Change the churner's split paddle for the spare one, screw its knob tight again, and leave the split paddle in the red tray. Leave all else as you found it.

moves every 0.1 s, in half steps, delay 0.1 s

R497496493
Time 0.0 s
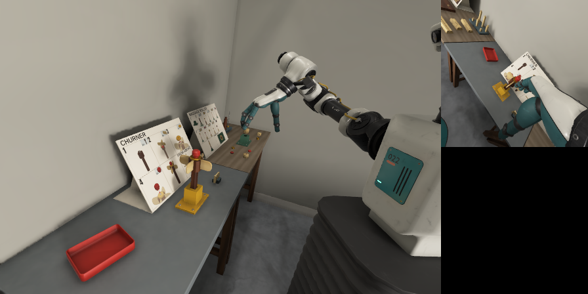C522 R541547420500600500400500495096t515488623i521606624m504606625r487607622l472604602e614524479

hold
Ri501500500r500489501l500498501
Ri502500500m501500500r500458494l502476507
Rm502500500r502437467l506446496
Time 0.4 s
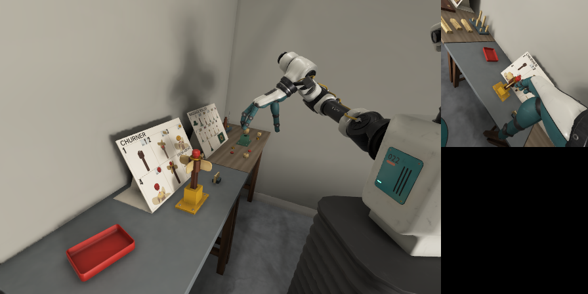C522 R541547420500600500400500495096t515488623i522605624m504606625r487588622l472596606e613525479

Rm502500500r503452448l507440468
Ri501500500l504464455
Rr501497481l501491466
Rr500500496l500501488
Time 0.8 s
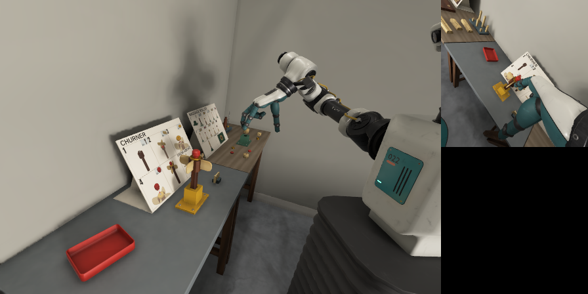C522 R541547420500600500400500495096t515488623i524605624m506606625r490540571l478538565e613525479

Rr500500495l501500495
R497490495r500501496l501501497e502494500
R499478494r500500498l501500498e508472500
R499462494r500500499l500500499e517446498
